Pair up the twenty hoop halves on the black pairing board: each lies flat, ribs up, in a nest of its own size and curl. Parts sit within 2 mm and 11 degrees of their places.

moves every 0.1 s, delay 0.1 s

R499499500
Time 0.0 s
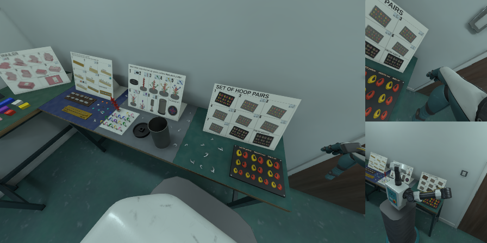C551 R630610292500600500554500584096t515488623i521606624m504606625r487607622l472604602e613514205 E532551

Rm500498500
Ri498500500m500481499r500489501l500498501
R498498500i496500500m500456485r500458494l502476507
Ri495500500m502444462r502436467l506446496
Rm502457456r503447447l507438468
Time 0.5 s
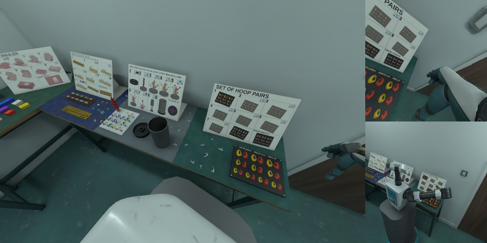C551 R630610292500600500554500584087t515488623i518605624m504574618r487579621l473591608e613515205 E532551

Ri498500500m502481467r502475452l504461454
Rl501487464
Rm500499493l501500483
Rt500501500i499499500m500500496r500500498l501500495
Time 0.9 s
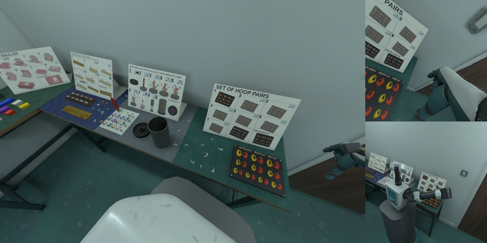C551 R630610292500600500554500584072t515488623i516605624m506544578r490540568l478539564e613514205 E532551

Rt500511501i499489501l501500496
R499497501t500512501
Rt500514499i500485496
Rt500512494i500487489
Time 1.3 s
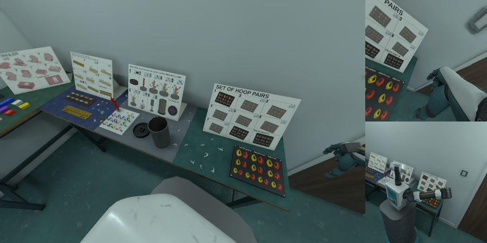C551 R630609292500600500554500584056t515498624i515595625m506544575r490540566l479539560e613514205 E532551

R498498500t500513486i501486483
Rt500511484i501489486
Rt501510488i502490493
Rt501512494i501490498
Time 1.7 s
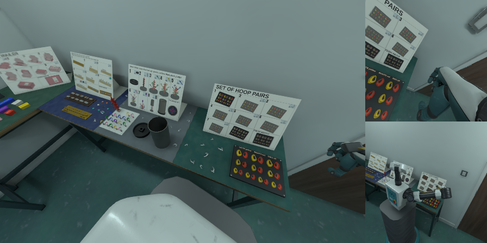C551 R630609292500600500554500584031t516514610i516577608m506544575r490540566l479539559e613514205 E532551

Rt501510498i501488500
R498498500t501511499i501489500
Ri501495500
R498497501t501505500i501496500
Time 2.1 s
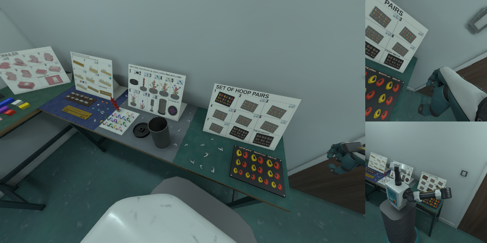C551 R630609292500600500554500584012t517527606i518564608m506544575r490540566l479539559e613514205 E532551

R498498501t500504500i500499500
Rt499496499i500496499m500500499r500501499l500500499
Rt500500499i500499500l501500500
hold
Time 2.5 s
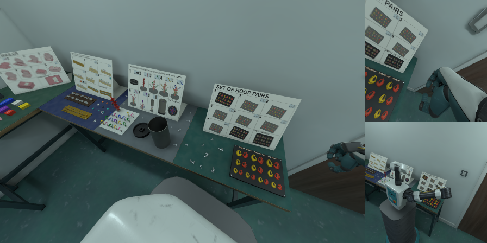C551 R630609292500600500554500584007t517530606i518562608m506544574r490540566l479539559e612514205 E532551

Rt501503500i500498499m500500499r500500499l500500499
Rt501504501i500499500m500500501r500500501l500500501
Rt500501500i500497499m500499500r500500499l500501500 B499504501
Rt500500501i500501501m500500501r500500501l500500501 B498512503
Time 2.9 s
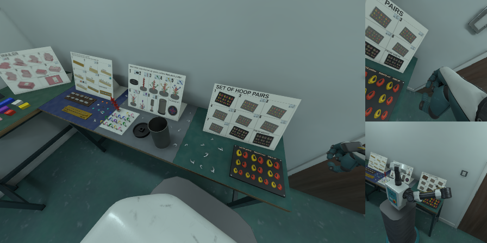C551 R630609292500600500554500584005t518532606i518560607m506543573r490540566l479539559e612514205 E532551

Rt500501500 B497522505
B495532508
B494541510
B493548511
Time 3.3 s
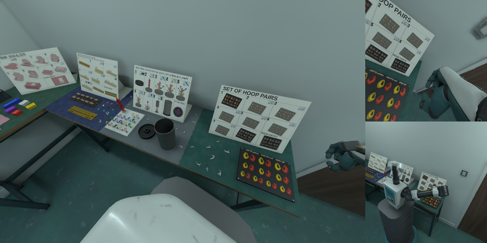C551 R628609293499600500554500584005t518532606i518561608m506543574r490540566l478539560e610513206 E532551

B492554513
B491557514
B490560514
B490560514
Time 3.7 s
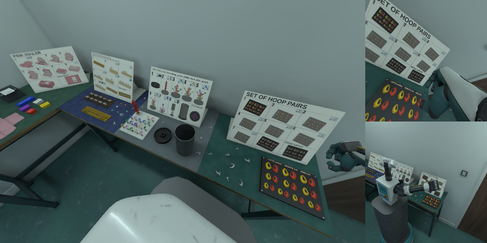C551 R629609292500600500554500584004t518533606i518561608m506543574r490540566l478539560e612513205 E532551

B491558514
B492554514
B492549512
B493542510
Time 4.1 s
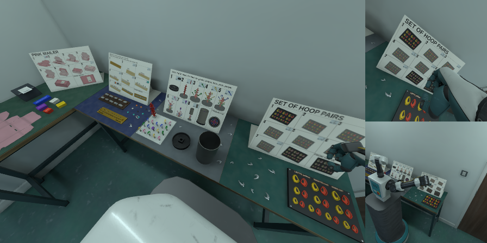C551 R630609292500600500554500584004t518533606i518561608m506543574r490540566l478539560e616514203 E532551

R501499498 B495535508
B497525506
B498514504
hold
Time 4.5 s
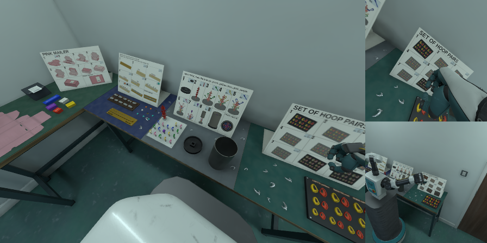C551 R631609291500600500554500584004t518533606i518561608m506543574r490540566l478539560e615514203 E533551

hold
hold
hold
hold
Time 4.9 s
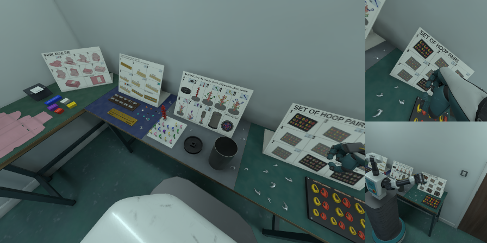C551 R630609292500600500554500584004t518533606i518561608m506543574r490540566l478539560e612514204 E532551

hold
hold
hold
hold
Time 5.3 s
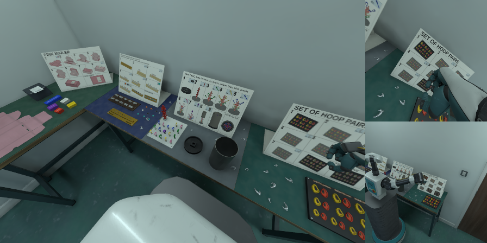C551 R630609292500600500554500584004t518533606i518561608m506543574r490540566l478539560e613514205 E532551

hold
hold
E497500
E482499
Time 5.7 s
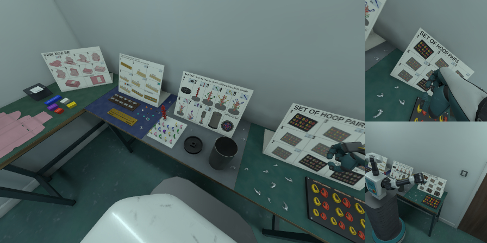C551 R630609292500600500554500584004t518533606i518561608m506543574r490540566l478539560e612514205 E532551

E455498
E423496
E392495
E368494
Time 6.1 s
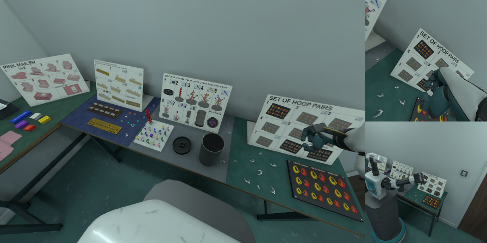C550 R614609318500600500535500594004t518533606i518561608m506543574r490540566l478539560e616514229 E520550

E351493
E344493
E347493
E359494
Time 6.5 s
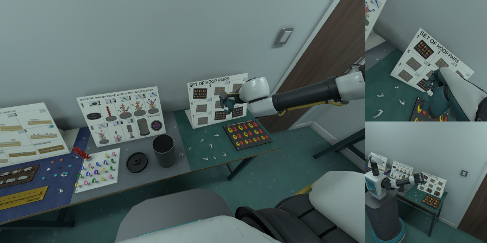C549 R552609365500600500481500598004t518533606i518561608m506543574r490540566l478539560e600515290 E489549

E381495
E410496
E444497
hold
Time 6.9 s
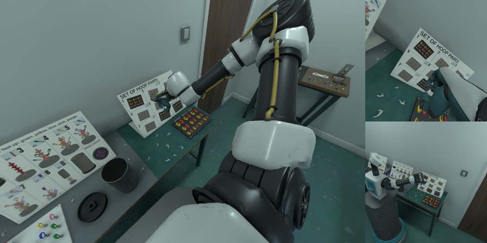C548 R474610373500600500432500573004t518533606i518561608m506543574r490540566l478539560e554515334 E457547

hold
hold
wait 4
R500498499
R500496502501500500500
